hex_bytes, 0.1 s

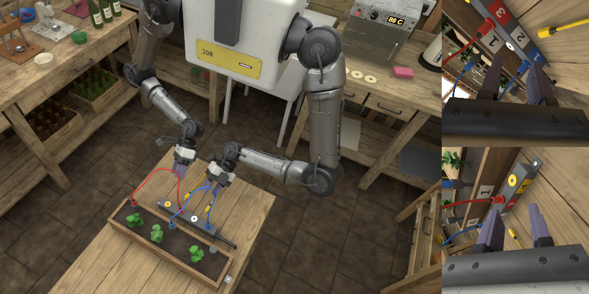R -125 958 608, -29 67 -68, -35 59 73, 36. L -1 978 543, -48 67 -57, 84 53 -9, 36. Base. Camera 1085, 3 79 61, 100 -4 0

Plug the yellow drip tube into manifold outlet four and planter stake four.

7937D084A8088355D19EE7F68438378267D1A0C9EA800800800
